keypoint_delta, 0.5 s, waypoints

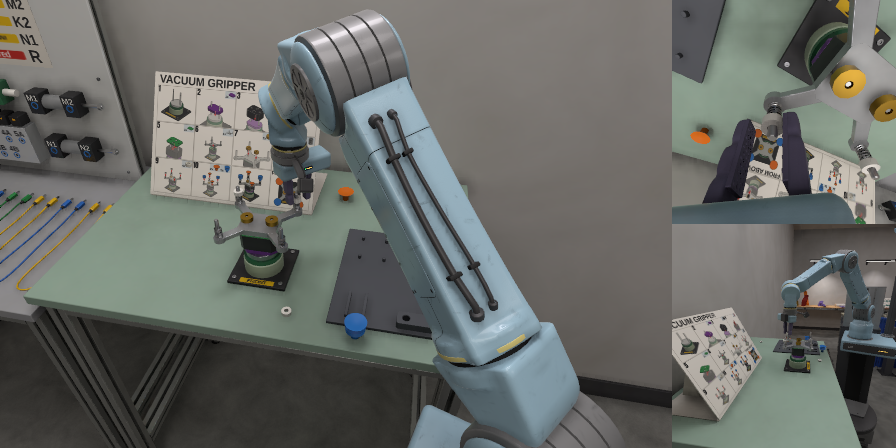R -78 498 707, 0 100 0, -83 0 -55, 26. Base. Camera 651, 1 62 78, 100 -2 0

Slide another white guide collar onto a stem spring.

R507467504503501502496501497
